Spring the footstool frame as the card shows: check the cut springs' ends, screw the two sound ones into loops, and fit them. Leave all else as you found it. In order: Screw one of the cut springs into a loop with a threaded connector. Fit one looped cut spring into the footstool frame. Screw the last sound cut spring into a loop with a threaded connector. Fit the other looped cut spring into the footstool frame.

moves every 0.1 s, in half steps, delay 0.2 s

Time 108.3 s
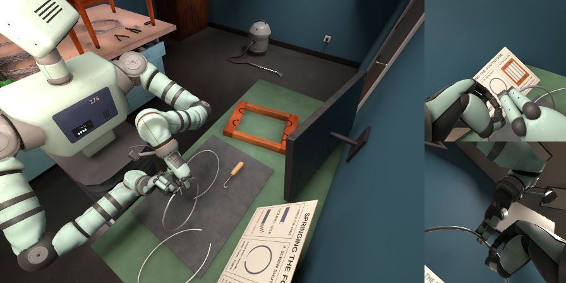C549 R475630318585504448503400497000t516533591i516542592m505538553e387645285 L478631324501599486421509560000t515469591i516458592m505462552e488626403

R492502506488504481500e510504511 L495500505515504522500
R492502506488504481500 L495500505513502522500
R492502506486502480500 L495500505513504522500
R492502506486502480500t504521484 L495500505513504522500
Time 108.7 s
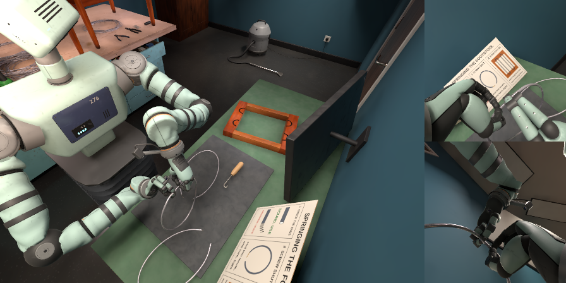C549 R473630319583486446488401508000t516533591i516542592m505538553e388647288 L477632325482598498423488563000t515469591i516458592m505462552e489623402

R493500504486504482500t503518488i504483485m500500499 L493500504514504520500
R493500504491502487500t502514491i503486488m500500498 L495498505509502514500
Rt502510494i503489491
Rt501507496i502492494m500500501 L498496501500500500500
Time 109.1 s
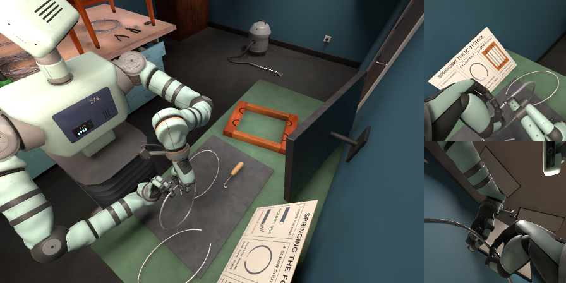C549 R472630320578468446474405519000t515533590i516542592m505538553e390649291 L475633326467594509428469562000t515469591i516458592m505462552e490619401

Rt501504498i501494496m500499502
Rt501503499i501495497m500499504
Rm500499504
Rm500500504
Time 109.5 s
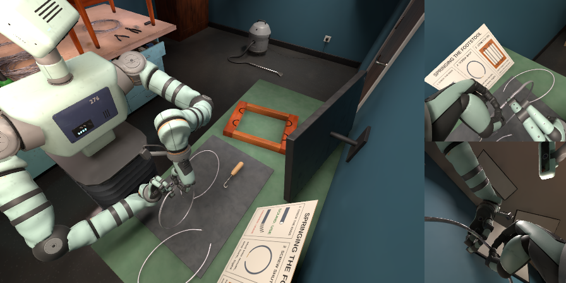C549 R471631320577465446471406520000t515532591i516543592m505538553e390649291 L475633326464593510429466562000t515469591i516458592m505462552e490618401

Rt501504498m500500503
hold
R498496500
L499496504
hold
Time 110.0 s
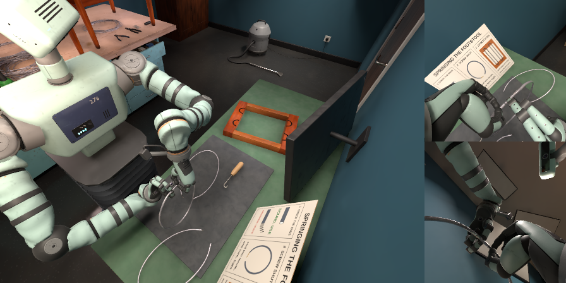C549 R471631320577465446472406520000t515532591i516543592m505537557e390649291 L475633326464593510429466562000t515469591i516458592m505462552e490618401

Rm500500501
Rt500504498
hold
Rm500500501
R496498501497502497500 L497498505503502505500e497504497
R490500506492502492500 L491500510508502516500e499500498
R487500511488502489500 L488502514513502524500e502494499
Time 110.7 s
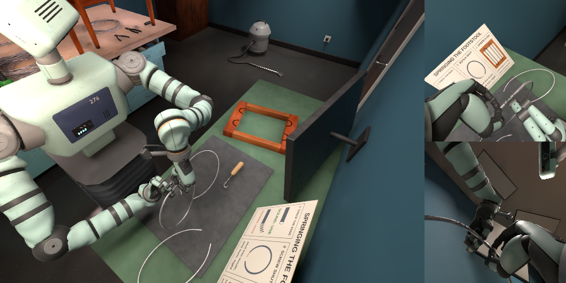C549 R471631320576464446471407521000t516532591i516543592m505537559e390649291 L475633327463592511430464562000t515469591i516458592m505462552e490618401

R487500511486502488500 L488502514515504524500
R487500511486502488500 L488500514515504524500
R487500511486502488500 L488500514514504526500
R487500513487502487500 L487502513512504526500
